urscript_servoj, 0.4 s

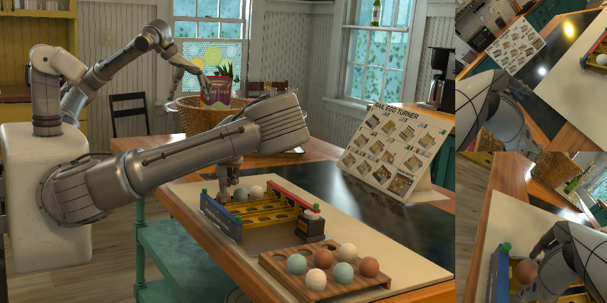R joints 107 54 -97 131 71 -38 52, 518 27 72, 0 0 -100, 49 87 0, 32, tips 13 17 134, 16 84 136, 7 47 80, -11 44 71. L joints 69 88 -22 117 100 -90 32, 543 361 296, 0 0 -100, -94 34 0, 104, tips 9 10 133, 25 -112 135, 6 -113 135, -11 -113 131. Torso joints 570. Base. Camera -71 -1136 561, 44 86 -27, 89 -44 4
servoj([1.8750, 0.9412, -1.6993, 2.2800, 1.2332, -0.6646, 0.9104]) # right
rq_move(175) # right
set_thumb([0.013, 0.017, 0.134]) # right
set_index([0.016, 0.084, 0.136]) # right
set_middle([0.007, 0.047, 0.080]) # right
set_ring([-0.011, 0.044, 0.071]) # right
servoj([1.1963, 1.5388, -0.3819, 2.0367, 1.7443, -1.5760, 0.5498]) # left
rq_move(0) # left
set_thumb([0.009, 0.010, 0.133]) # left
set_index([0.025, -0.112, 0.135]) # left
set_middle([0.006, -0.113, 0.135]) # left
set_ring([-0.011, -0.113, 0.131]) # left
set_torso([0.570])
set_base([0.000, 0.000, 0.0000])

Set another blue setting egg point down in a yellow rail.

servoj([1.9522, 0.9920, -1.6981, 2.2867, 1.3695, -0.6523, 0.8293]) # right
set_middle([0.007, 0.047, 0.079]) # right
set_ring([-0.011, 0.043, 0.070]) # right
servoj([1.1929, 1.5404, -0.3812, 2.0415, 1.7436, -1.5728, 0.5521]) # left
set_torso([0.571])
set_base([0.000, 0.000, 0.0001])
